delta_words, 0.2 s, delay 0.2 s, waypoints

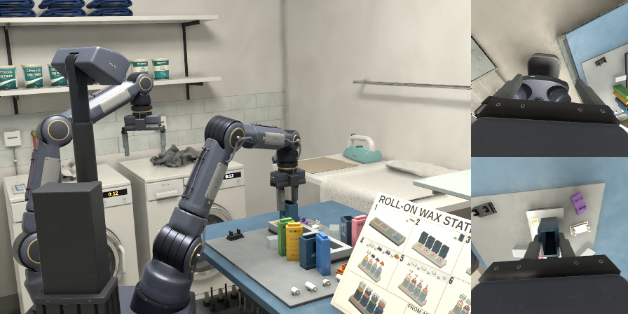R 154 515 1688, 0 100 0, 90 0 44, 35. L -310 310 1690, 0 100 0, 100 0 -6, 110. Base. Camera 622, -1 20 98, 100 4 0

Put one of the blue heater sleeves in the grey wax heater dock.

R down 6 tipright 1 open 11 L right 0 tipaway 0 B500500500
